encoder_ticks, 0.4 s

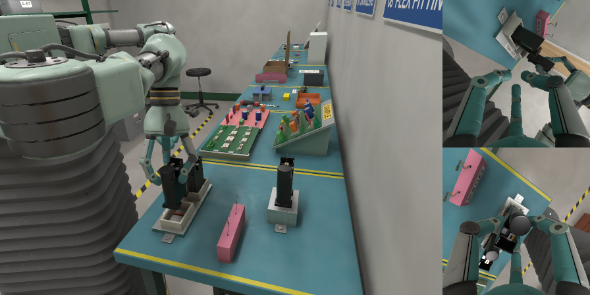R joints 88 39 -89 118 -141 133 48, 413 -215 128, -6 -26 -96, -96 29 -2, 38, tips 0 -29 147, 23 13 146, -23 13 146. L joints 90 39 -115 126 -125 16 69, 392 -28 122, 7 -83 -55, 85 -24 47, 20, tips 0 18 146, 15 -9 147, -15 -9 146. Torso joints 346. Camera 515 -701 438, 2 89 -46, 100 -6 -5
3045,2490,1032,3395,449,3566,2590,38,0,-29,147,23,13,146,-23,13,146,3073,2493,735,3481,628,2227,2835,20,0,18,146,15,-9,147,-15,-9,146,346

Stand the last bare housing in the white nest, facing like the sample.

2989,2487,1009,3395,400,3526,2629,23,0,-20,145,17,5,143,-22,9,145,3073,2493,736,3481,627,2227,2836,20,0,17,146,15,-9,147,-15,-9,146,346
